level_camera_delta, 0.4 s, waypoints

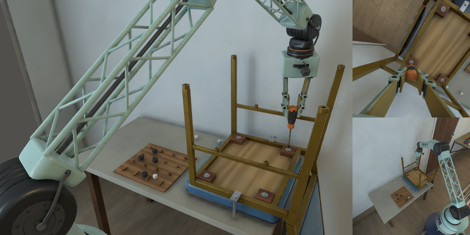R 442 514 1050, 4 99 10, -98 3 18, 32. Base. Camera 803, -2 44 90, 100 6 0

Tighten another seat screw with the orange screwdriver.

R495500499497431495468 B500500500
